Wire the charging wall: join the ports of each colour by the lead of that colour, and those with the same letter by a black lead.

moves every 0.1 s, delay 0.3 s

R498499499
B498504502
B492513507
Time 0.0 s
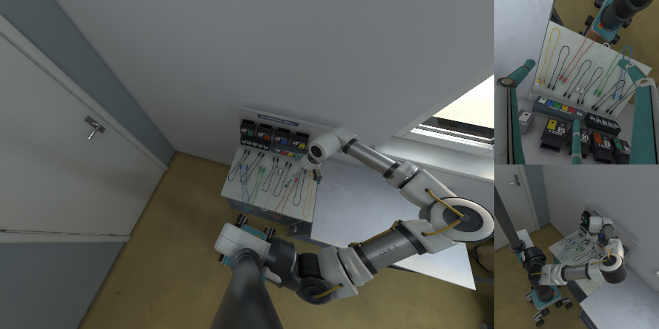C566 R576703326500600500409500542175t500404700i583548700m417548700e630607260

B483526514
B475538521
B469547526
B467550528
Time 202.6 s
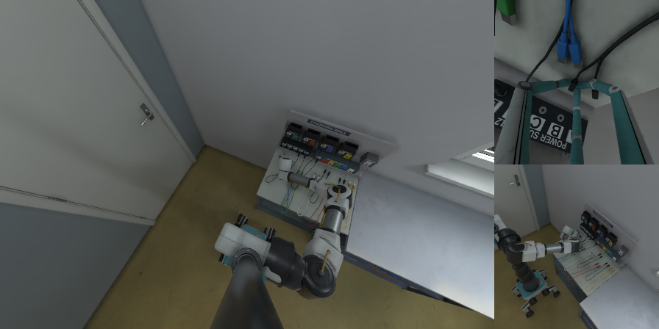C566 R583794397523581554408500540010t500480698i506504699m494504700e612689294

R499500500
hold
hold
Rt500494504i499501497m500505500
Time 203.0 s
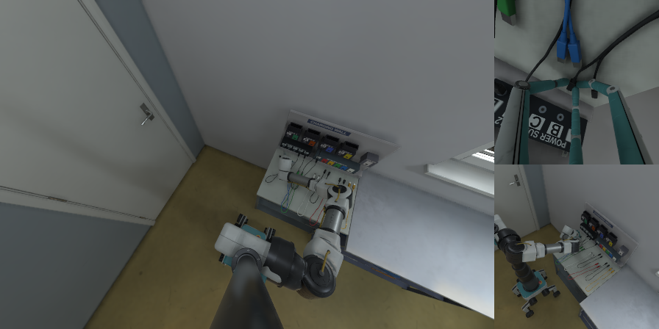C566 R583793397523581554408500540010t500477697i506503701m495501699e612689294

Rt500492505i499502496m499508501
Rt500492505i498503495
Rt500501500i499501500m500500501
Rt500504497i500499502m501496500
Rt500507495i501498503m501496499
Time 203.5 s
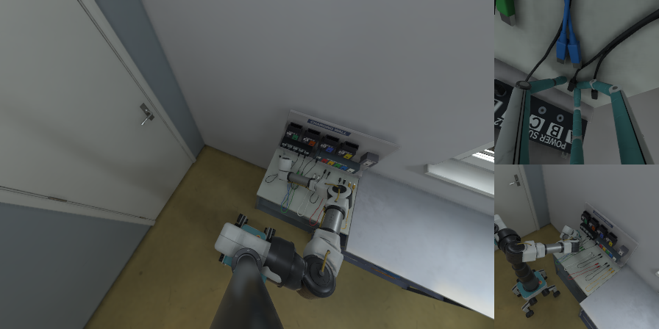C566 R583793397523581554408500540018t500470702i505504697m494508700e612689294

Rt500502498
Rt500499500
Rt500498501
Rt500499501
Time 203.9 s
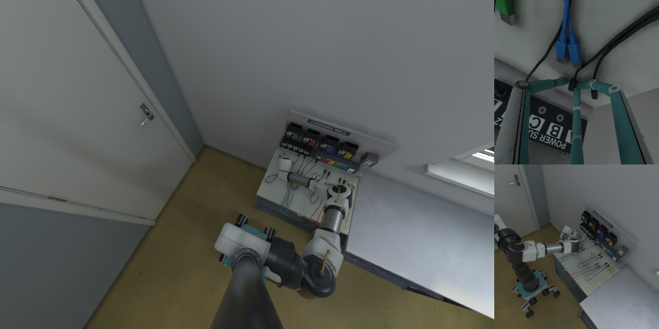C566 R583794397523581554408500540013t500475698i505503699m494504700e612689293

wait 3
R500499498502495499500
R501500497505490498500
R501501495507487497500
R501501495508486498500
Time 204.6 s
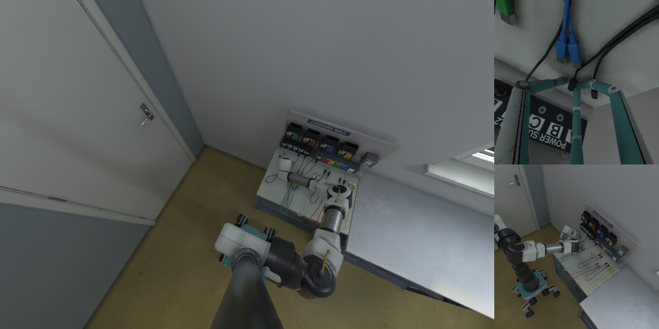C566 R583793397523581554408500540014t500473700i506503699m494504700e612689293

R501501495507486498500
R500501496506486498500
R500501497505490498500i501500500
Ri502500501
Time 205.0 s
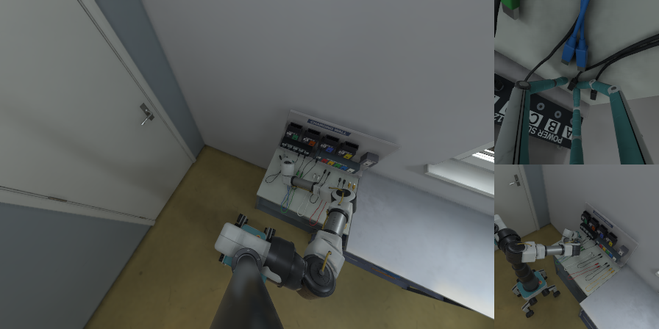C566 R583793397516575564403500524014t500473700i505503699m494504700e618691288

Ri504500501
Ri505500501
Ri506500502
Ri507500502
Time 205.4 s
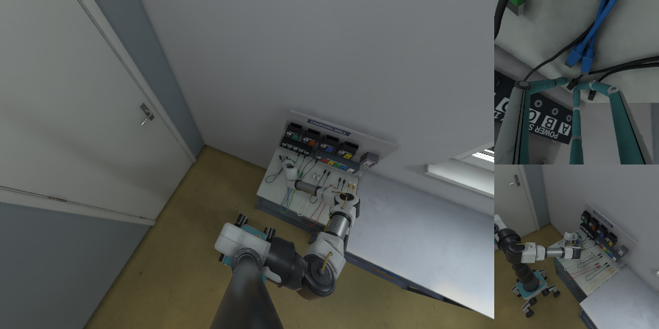C566 R583793396511572569401500516014t500473700i504503699m493504700e620692285

Rt500505500i497498501m505497500
hold
Rt500505500i496497500m505497500
Rt500501500i495497500m508497499
Rt500518494i477487488m525487487
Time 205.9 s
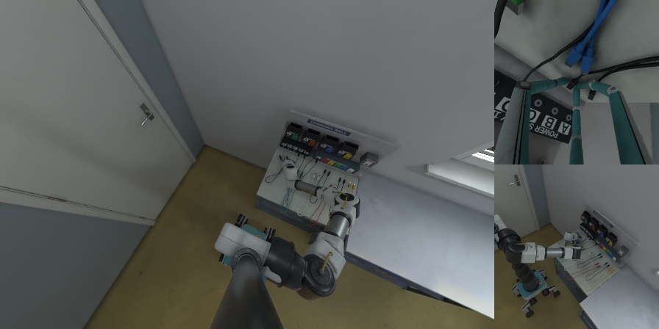C566 R583793396511572569401500516010t500477700i503502700m494502701e620692285

Rt500537484i457475470m546475469
R499495500t500543480i449471461m553472460
R499487500t500534486i457475470m546476469
R499481500
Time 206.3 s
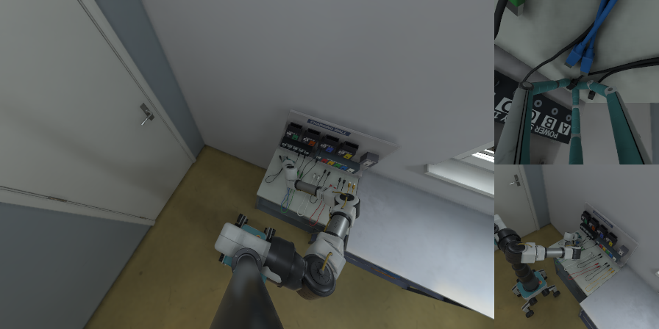C566 R583794396511572569401500516005t500480699i502501700m495501701e620693285

R499480500t500532487i458474470e506485502
R499484500
hold
hold
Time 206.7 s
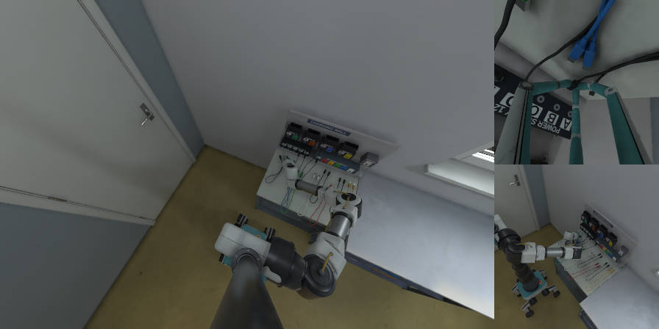C566 R583790396511572569401500516004t500483697i501502700m495501701e621691284

hold
hold
R502493498498503502500
R506488496497506503500
R510481495495509504500
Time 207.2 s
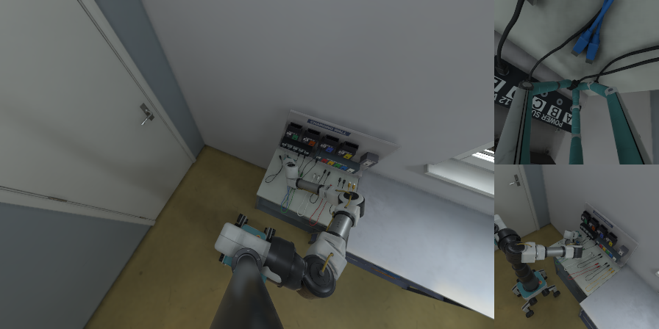C566 R583787396511572569401500516004t500483697i501502700m495501701e622688285

R512479493494510505500
R511480494495509504500
R508485494496507503500
R504491496497504502500
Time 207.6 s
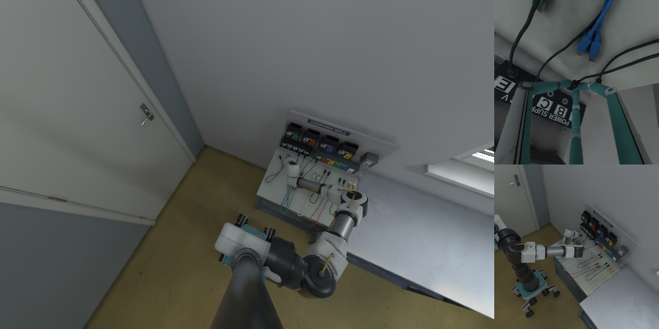C566 R586783395514576564403497524004t500483697i501502700m495501701e624683285

hold
hold
hold
R504499510499497498500
